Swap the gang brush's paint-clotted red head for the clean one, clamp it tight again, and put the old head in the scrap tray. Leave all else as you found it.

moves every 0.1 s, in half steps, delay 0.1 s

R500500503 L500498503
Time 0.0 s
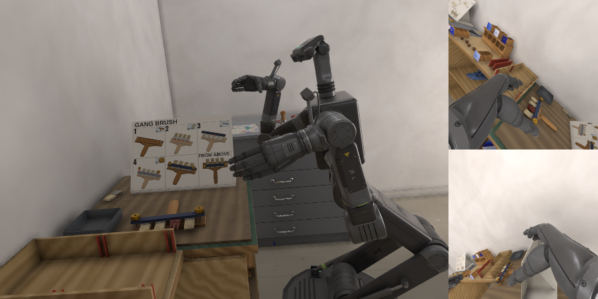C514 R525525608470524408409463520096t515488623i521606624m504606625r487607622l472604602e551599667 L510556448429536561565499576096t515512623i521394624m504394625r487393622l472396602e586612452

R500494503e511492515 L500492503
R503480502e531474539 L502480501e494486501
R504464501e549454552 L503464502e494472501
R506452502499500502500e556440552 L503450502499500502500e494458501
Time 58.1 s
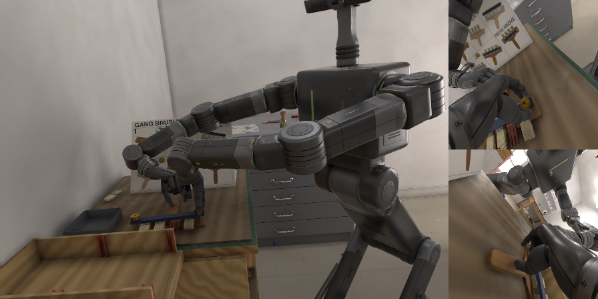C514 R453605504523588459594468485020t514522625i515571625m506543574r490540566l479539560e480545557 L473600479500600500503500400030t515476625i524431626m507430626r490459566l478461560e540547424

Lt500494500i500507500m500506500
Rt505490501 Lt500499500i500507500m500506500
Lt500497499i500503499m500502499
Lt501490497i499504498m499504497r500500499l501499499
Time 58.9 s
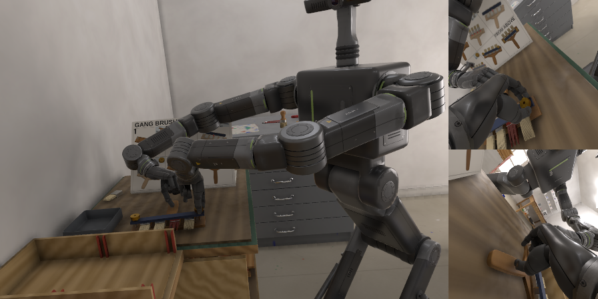C514 R453605504523588459594468485020t514522624i515571625m506543574r490540566l479539560e480545557 L473601479500600500505500400019t515471624i524438625m506436625r490459563l479461557e540547424

Rt505491501 L501496498500418500500t501487496m500507498r500500497
L501496498500420500500t501485496i498507498m500508497r500500497l500500498e519462445
L501498498500426500500t502484495i498509497m500510496r500500497l500500498
L501498498502428501500l500500498e506456477
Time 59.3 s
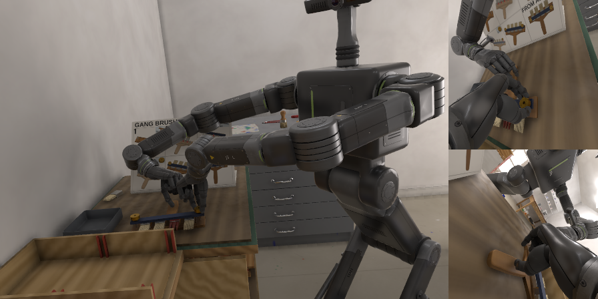C514 R453605504523588459594468485020t514522624i515571625m506543574r490540566l479539560e480545557 L473600479501600499555499417018t514470624i524438625m506435626r490460560l479460554e544542411

L502498497502428501500r500499498l500499498e505486486
L502498497500426500500e505520496
L502498497499422502500e501548508
L502498497497408500500r499499499l500499499e499568529
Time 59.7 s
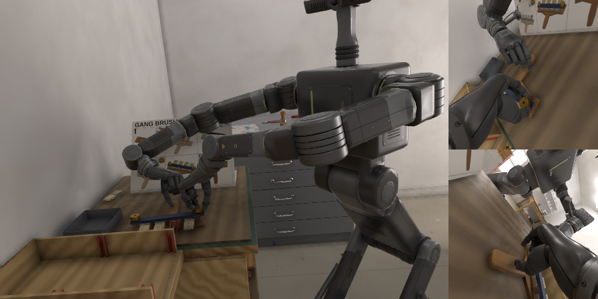C514 R453605504524588459594468485019t514523624i515571625m506543574r490540566l479539560e480545557 L473600479501600501589499454018t514469624i524438625m507435626r490459557l479459552e545538408

L501498496497394500500
L502498494498384499500
L503498495499382502500t503485496m499511496r500499499
L503498495497382500500e470508601
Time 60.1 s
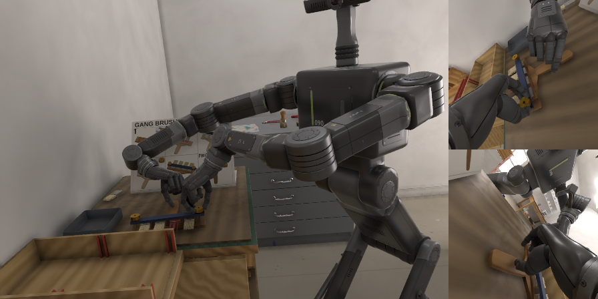C514 R453605504524588459594468485019t514523624i515571625m506543574r490540566l479539560e480545557 L472600479501600501597499526018t515469624i524438625m507435626r490458557l478459551e543549417

L506498495498384499500e471498610
L506498495498418499500e481496582
L508498496498462499500
Rt506490501
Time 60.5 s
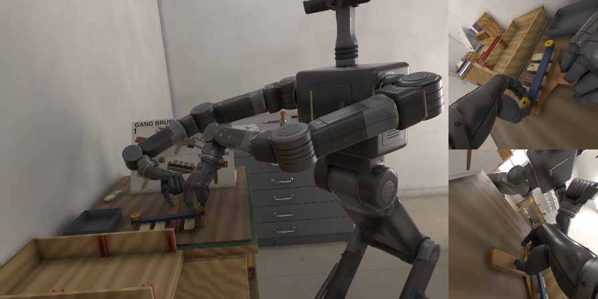C514 R453605504524588459593468485019t514523624i515571625m506543574r490540566l479539560e480545557 L472600479499600501561499580018t516470624i524438625m507436625r490457556l478459551e538549436

L506498495498498499500
hold
L505498496498500499500t499490497i499506498m500505498
Rt506490502 L506498495498502499500t500498500i500501500m500501500
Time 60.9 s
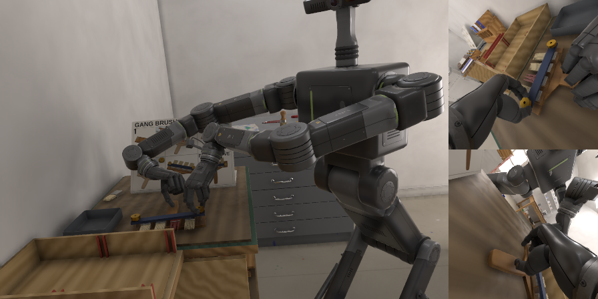C514 R453605504524588459594468485019t514523624i515571625m506543574r490540566l479539560e480545557 L472600479500600501559500580018t517470624i524438625m507436625r490457556l478459551e538549437

L506498495498520499500t500501500i500499500m500499500
L503498495498562499500t500501500i500499500m500499500
L503498495500596500500t499502500i499499500m500498500e519490408
Rt506490501 L502498497500612500500t499502500i499498500m500497500
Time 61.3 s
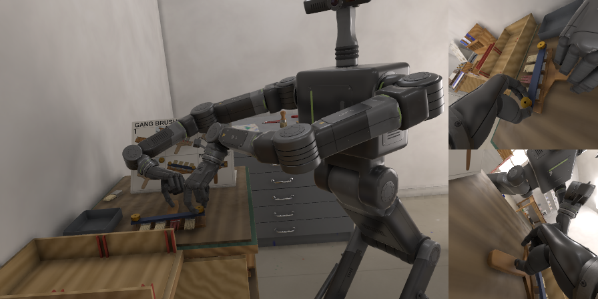C514 R453605504524588459594468485019t514523625i515571625m506543574r490540566l479539560e480545557 L472600478500600500579500561022t518473625i525435626m507435626r490457556l478459551e539549431

L503498500500616500500t499505500i499494500m500495500r500501502l500501501
Rt505490501 L503498502500614500500t498504500i500494499r500501504l500501503e529486425
L503498500502608501500i500496500r500503505l501503504e523476440
L501496498502596501500i500499500r500501506l501501505e512456459
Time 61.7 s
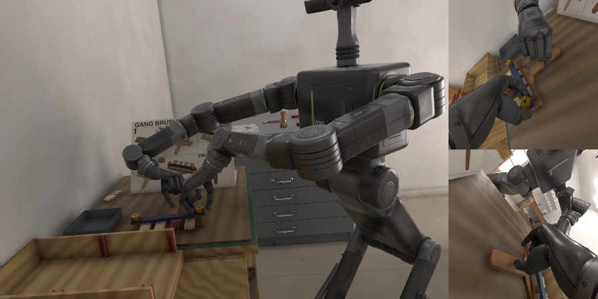C514 R453605504523588459594468485019t515523624i515571625m506543574r490540566l479539560e480545557 L473601479501600500599499486032t516477625i524429625m507430626r490459559l478460553e544547413

L501496498502582501500e502448480
L500496500502576501500r500499503l500500502e495456497
L498496499502572501500r500500502l500500502
Rt505490501 L498496499502570501500r500500502
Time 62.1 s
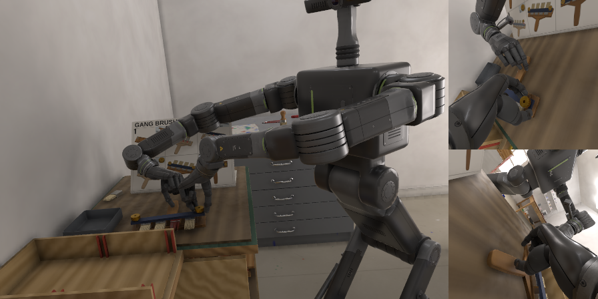C514 R453605504524588459594468485019t514523624i515571625m506543574r490540566l479539560e480545557 L473600478501600499574499433033t515477625i524429626m507429626r490459564l479461557e545538408

L501498498500570500500l500500502
L501498498500578500500
L503498500500586500500
L503498502502580501500
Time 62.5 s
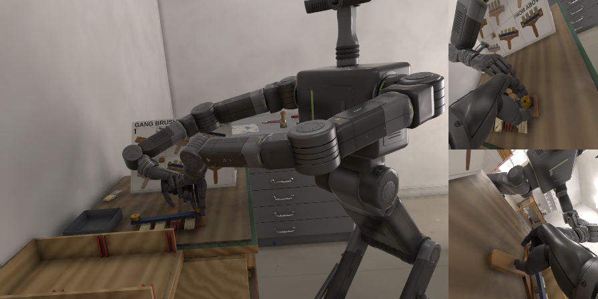C514 R453605504524588459594468485019t514523624i515571625m506543574r490540566l479539560e480545557 L473600478501600499532499405033t515477625i524429626m507429626r490459566l478461559e544544413

L503498502502548501500
Rt504489500
hold
Rt505489501
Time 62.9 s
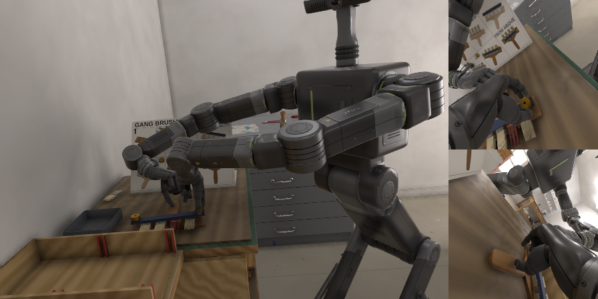C514 R453605504524588459594468485019t514523624i515571625m506543574r490540566l479539560e480545557 L473600479501600500503500400033t515477625i524429626m507429626r490459566l478461560e540546424

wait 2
Lt500494500i500505500m500505500
Li500506500m500506500
Lt500494500i500506500m500506500
Lt500495500i500506500m500506500
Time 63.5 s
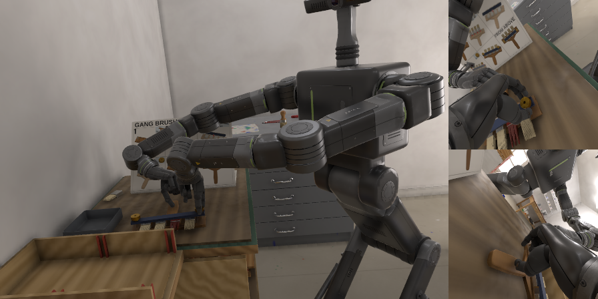C514 R453605504524588459593468485020t514523624i515571625m506543574r490540566l479539560e480545557 L473600478500600500503500400025t515473625i524433626m507433626r490459566l478461560e540546424

Lt500500499i500506500m500501500
Rt505490502 Lt500497499i500502499m499503499
Lt500489497i499504498m499506497r500500498l501500499
Lt501485496i499505498m499507497r500500497l501500497
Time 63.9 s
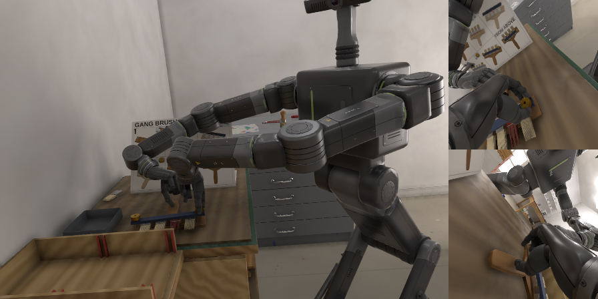C514 R453605504524588459593468485019t514523624i515571625m506543574r490540566l479539560e480545557 L473600479500600500503500400021t515472625i524436626m506435626r490459566l478461560e540546424

L501498498500488500500i499506498e503492485
Rt506490501 L501498498499454502500r500500497l501500497e513480448
L501498498499426502500t501488497r500500497
L501498498502420501500l501500498
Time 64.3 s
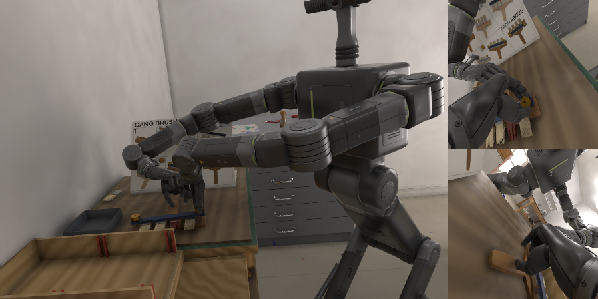C514 R453605504524588459594468485019t514523624i515571625m506543574r490540566l479539560e480545557 L473600478500600499524499403019t515470624i524436625m506436626r490459562l479461556e541544419

L501498498502426501500t502486496i498508498m500508497r500500497l500500498
L501498498500430500500t502484496m500509497l500500498e505444476
L501498498500432500500t502483495i498509497m500509496r500499497l500500498
L501498498500432500500l500499498e500472497
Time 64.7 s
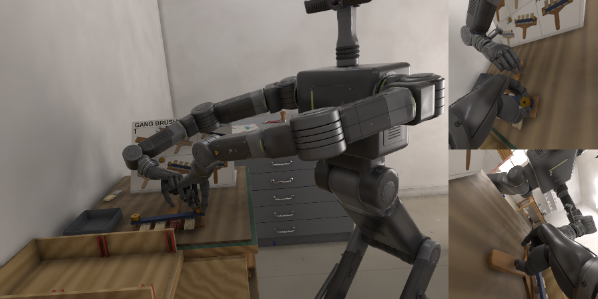C514 R453605504524588459594468485020t514523624i515571625m506543574r490540566l479539560e480545557 L473600478500600499569499427019t515470624i524436626m506436626r490460559l479461553e544536409

L503498500500432500500t502484495e504514498
L501498498500430500500r499499498l500499499e502544504
L501498498500416500500t502486496m500509497l500499499e497564522
L501498498500398500500t502484495i499510497r500499499e492584546
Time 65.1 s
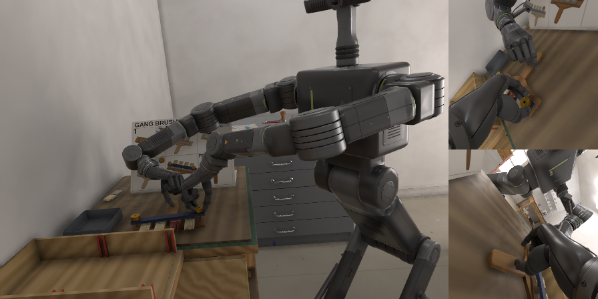C514 R453605504524588459594468485019t514523624i515571625m506543574r490540566l479539560e480545557 L473600479501600500595499468019t515469624i524436625m506436625r490458557l479460552e544536409

L500498497500384500500r500499499l500499499
L502498497499380502500
L502498497497382500500t501484495
L502498497498386499500e474504609
